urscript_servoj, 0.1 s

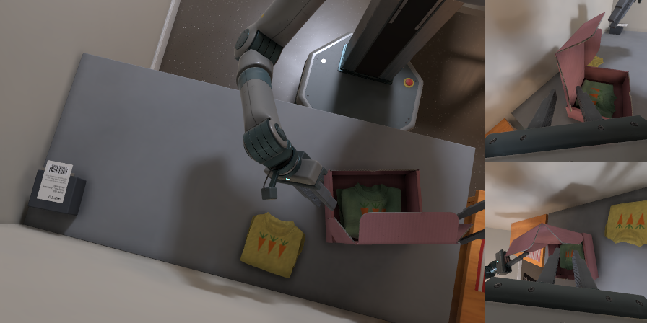R joints 37 29 -14 99 73 -93 41, 665 -184 271, 24 67 -70, -5 -72 -70, 30. L joints 91 54 -128 115 -24 -17 -73, 636 165 212, 59 -64 -50, -73 -68 0, 46. Torso joints 841. Base. Camera 797 -349 1245, -18 -5 -98, -27 96 0
servoj([0.6532, 0.4992, -0.2424, 1.7282, 1.2720, -1.6241, 0.7146]) # right
rq_move(196) # right
servoj([1.5795, 0.9387, -2.2315, 2.0157, -0.4223, -0.3001, -1.2792]) # left
rq_move(164) # left
set_torso([0.841])
set_base([0.000, 0.000, 0.0000])

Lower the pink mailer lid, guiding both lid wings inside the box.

servoj([0.6758, 0.5141, -0.2804, 1.7435, 1.2469, -1.6130, 0.5645]) # right
servoj([1.6674, 0.8745, -2.3314, 2.0888, -0.2280, -0.4886, -1.3345]) # left
rq_move(172) # left
set_base([0.000, 0.000, 0.0003])
